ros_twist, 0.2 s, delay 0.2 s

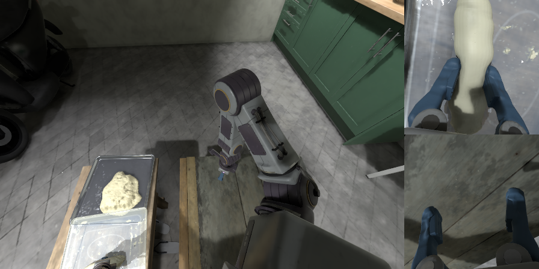R 199 -309 106, 0 0 -100, 0 -100 0, 72. L 476 238 27, 43 14 -89, 54 -83 14, 22. Base. Camera 192 -62 777, 25 -48 -84, -89 -46 0

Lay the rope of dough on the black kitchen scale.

right_twist: {linear: {x: 0.000, y: 0.000, z: 0.000}, angular: {x: 0.00, y: 0.00, z: 0.00}}
right_gripper: {position: 0.072}
left_twist: {linear: {x: -0.002, y: 0.003, z: 0.108}, angular: {x: 0.03, y: -0.01, z: -0.26}}
left_gripper: {position: 0.020}
cmd_vel: {linear: {x: 0.000, y: 0.000}, angular: {z: 0.00}}
